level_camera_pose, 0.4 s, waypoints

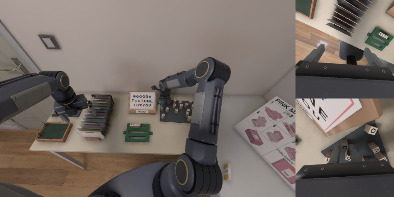R 110 724 535, 0 100 0, 53 0 85, 25. L -314 501 311, 0 100 0, 94 0 34, 110. Base. Camera 776, 0 76 65, 100 0 0
R527681384500600500553500585025 L421625328500600500594500534110 B500500500

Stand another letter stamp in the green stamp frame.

R527684384500600500553500585025 L422625328500600500594500534110
